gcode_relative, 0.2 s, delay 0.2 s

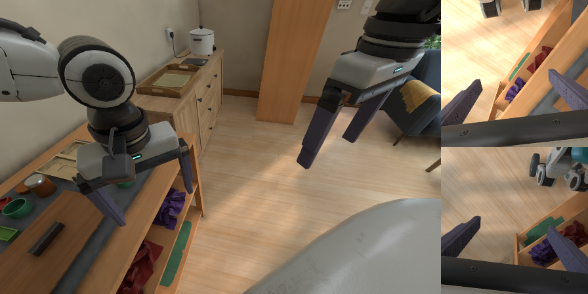R 247 -351 304, 1 0 -100, 0 100 0, 128. L 368 -26 208, 1 0 -100, 0 100 0, 128. Base. Head -30 43. Camera 137 -43 534, 64 -37 -68, -51 -86 0

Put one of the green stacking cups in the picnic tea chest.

M100 (base) 24.2 0.0 2.4
